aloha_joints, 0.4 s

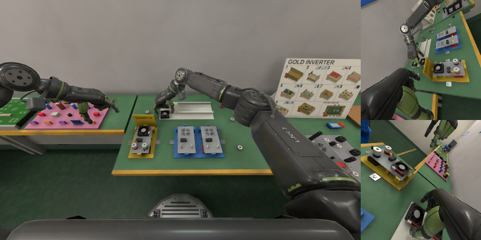R joints 81 3 -86 50 111 -63 -55, 551 87 29, 0 0 -100, -6 100 0, 46, tips 15 5 124, 15 88 126, 6 43 74, -10 40 66, -21 39 60. L joints 81 80 -71 112 108 -66 -25, 419 304 146, 0 0 -100, -58 82 0, 59, tips 15 4 124, 15 -97 125, 7 -44 74, -10 -40 66, -21 -39 59. Torso joints 340. Base. Head 0 50. Camera 100 3 500, 64 0 -77, 0 -100 0
[1.418, 1.402, -1.234, 1.949, 1.879, -1.158, -0.440, 0.62, 0.015, 0.004, 0.124, 0.015, -0.097, 0.125, 0.007, -0.044, 0.074, -0.010, -0.040, 0.066, -0.021, -0.039, 0.059, 1.414, 0.055, -1.502, 0.866, 1.929, -1.096, -0.958, 0.48, 0.015, 0.005, 0.124, 0.015, 0.088, 0.126, 0.006, 0.043, 0.074, -0.010, 0.040, 0.066, -0.021, 0.039, 0.060, 0.340, 0.000, 0.000, 0.000, -0.002, 0.872]

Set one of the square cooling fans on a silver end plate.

[1.418, 1.402, -1.234, 1.949, 1.879, -1.158, -0.439, 0.62, 0.015, 0.004, 0.124, 0.015, -0.097, 0.125, 0.007, -0.044, 0.074, -0.010, -0.040, 0.066, -0.021, -0.039, 0.059, 1.389, 0.050, -1.501, 0.851, 1.918, -1.084, -0.976, 0.48, 0.015, 0.005, 0.124, 0.015, 0.089, 0.125, 0.006, 0.043, 0.074, -0.010, 0.040, 0.066, -0.021, 0.039, 0.059, 0.340, 0.000, 0.000, 0.000, -0.002, 0.872]
